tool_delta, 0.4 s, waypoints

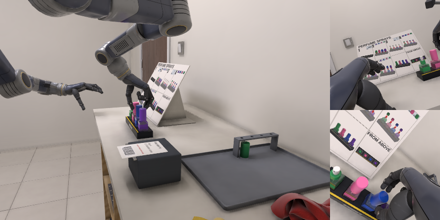R -103 203 893, 1 100 1, 93 -1 36, 39, tips 15 20 124, 23 74 125, 6 74 125, -10 40 65, -22 39 58. L -364 221 1111, 73 66 -15, -67 66 -33, 96, tips 15 12 123, 21 -106 124, 4 -106 125, -13 -107 122, -28 -104 102. Base. Camera 1149, 0 24 97, 100 -1 0

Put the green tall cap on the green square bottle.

R447536473501514495517t500490500i500510500m500509500r500500502l501500502 L500500500500500500500 B500500500
